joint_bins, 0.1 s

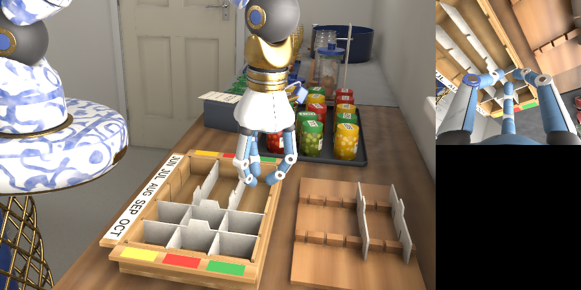R joints -13 39 -31 98 27 53 31, 527 -70 111, -4 5 -100, 49 -87 -6, 18, tips 0 -17 147, 15 9 147, -15 9 146. Torso joints 581. Base. Camera 611 -691 427, -22 89 -39, 97 24 0

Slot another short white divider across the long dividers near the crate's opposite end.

131 132 133 118 126 131 118 34 128 128 128 128 128 128 128 128 128 128 128 128 128
